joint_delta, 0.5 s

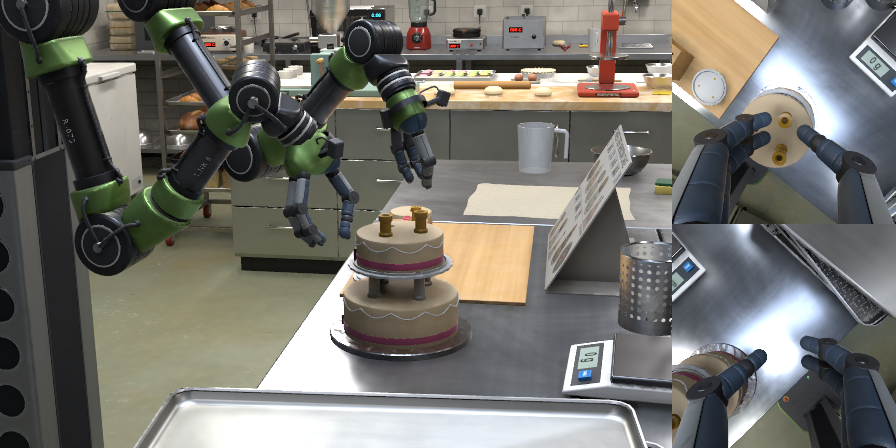R joints 6 8 133 23 -100 129, 520 -252 254, 26 -22 -94, -65 -76 0, 36, tips 0 -27 145, 12 26 147, -12 26 146. L joints -25 33 101 7 -97 146, 622 -5 289, 17 22 -96, 55 -83 -9, 28, tips 0 23 146, 12 -22 147, -12 -22 146. Torso joints 690. Base. Camera 849 -1681 656, -21 94 -26, 98 21 -2

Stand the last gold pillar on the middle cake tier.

R499500501500499501501t500500500i500500500m500500500 L538472547519482478500t500500500i500500500m500500500 B500500500
